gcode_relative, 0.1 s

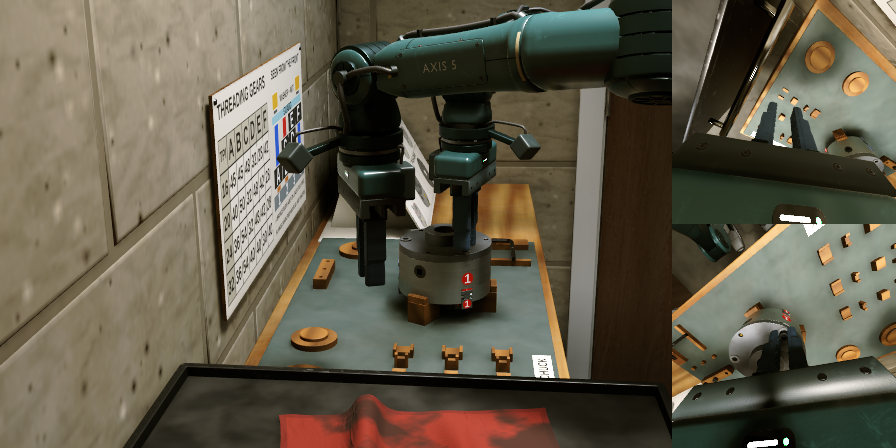R 434 47 129, 0 0 -100, 30 95 0, 11. L 526 280 168, 0 0 -100, 36 -93 -1, 21. Base. Camera 406 1196 505, 16 -94 -30, -99 -16 -3

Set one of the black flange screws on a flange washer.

T1 G91 G1 X0.0 Y0.0 Z0.0 A0.0 B0.0 C-12.8 S0.3
